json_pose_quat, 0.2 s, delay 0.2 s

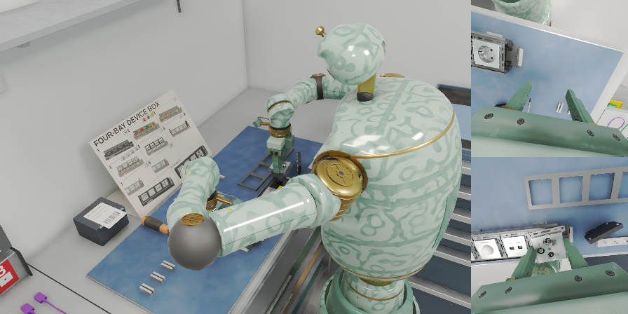R 365 -103 116, 1 0 -100, 11 -99 0, 54. L 381 288 126, 0 0 -100, 2 100 0, 67. Base. Camera -121 884 904, 46 -69 -56, -86 -51 -8
{"right": {"position": [0.365, -0.103, 0.116], "rotation": [0.000, 0.999, 0.053, 0.006], "gripper": 0.054}, "left": {"position": [0.381, 0.288, 0.126], "rotation": [0.002, -0.008, -1.000, 0.000], "gripper": 0.067}, "base": [0.000, 0.000, 0.000]}

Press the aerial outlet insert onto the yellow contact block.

{"right": {"position": [0.346, -0.089, 0.114], "rotation": [-0.001, 1.000, -0.008, 0.001], "gripper": 0.044}}
